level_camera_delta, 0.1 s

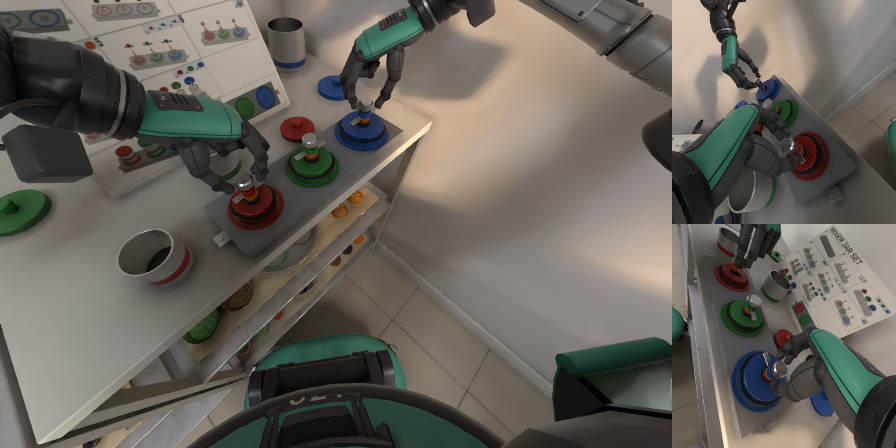R 68 256 422, -7 100 0, -100 -7 -3, 32, tips 15 23 124, 24 70 126, 6 70 126, -10 40 66, -22 39 59. L -128 257 221, 6 100 4, -80 7 -60, 32, tips 15 -23 125, 23 -70 126, 6 -70 126, -10 -40 66, -22 -39 59. Base. Camera 352, 3 87 49, 100 -4 0

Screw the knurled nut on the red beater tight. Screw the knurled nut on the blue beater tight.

R498500500500449500501t500500500i500500500m500500500r500500500l500500500 L500500501500471500501t500501500i500500500m500500500r500500500l500500500 B500500500
